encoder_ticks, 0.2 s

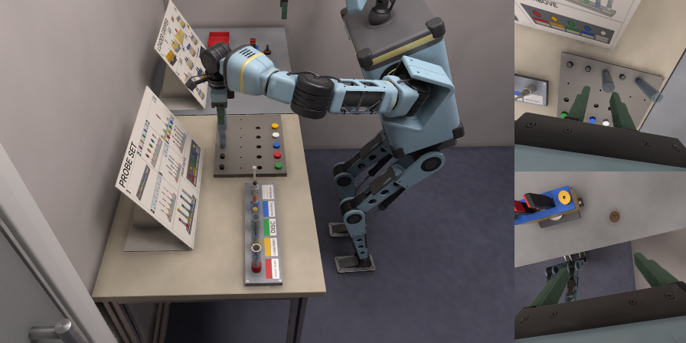R joints 23 110 20 113 114 -96 29, 380 -441 218, 0 0 -100, 0 -100 0, 110. L joints 134 26 -104 69 -74 90 -138, 614 192 146, 0 0 -100, 2 -100 0, 35. Torso joints 404. Base. Camera 516 1237 935, -1 -71 -70, -100 2 0
2311,3297,2276,3335,3350,954,2374,110,3572,2347,870,2836,1211,3070,482,35,404,0,0,2048

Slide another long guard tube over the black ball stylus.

2312,3297,2277,3336,3351,954,2375,110,3549,2325,869,2824,1200,3050,487,35,404,0,0,2048
